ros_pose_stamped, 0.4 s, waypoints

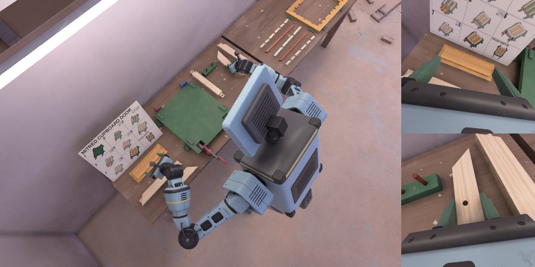R 646 -482 841, 73 -16 -67, -22 -98 0, 48. L 539 396 1004, 74 10 -67, 14 -99 1, 110. Base. Camera 82 496 2360, 25 -27 -93, -79 -61 -3
right_pose: {position: {x: 0.6463, y: -0.4817, z: 0.8407}, orientation: {x: 0.907, y: -0.102, z: 0.406, w: 0.045}}
right_gripper: {position: 0.0481}
left_pose: {position: {x: 0.5388, y: 0.3962, z: 1.0039}, orientation: {x: -0.910, y: -0.064, z: -0.408, w: 0.025}}
left_gripper: {position: 0.1100}
base: {forward: 0.0000, left: 0.0000, turn_left: 0.000}

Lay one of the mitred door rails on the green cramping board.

right_pose: {position: {x: 0.6463, y: -0.4817, z: 0.8547}, orientation: {x: 0.907, y: -0.096, z: 0.408, w: 0.049}}
right_gripper: {position: 0.0360}
left_pose: {position: {x: 0.5390, y: 0.3972, z: 1.0041}, orientation: {x: -0.910, y: -0.059, z: -0.409, w: 0.021}}
base: {forward: 0.0000, left: 0.0001, turn_left: 0.000}
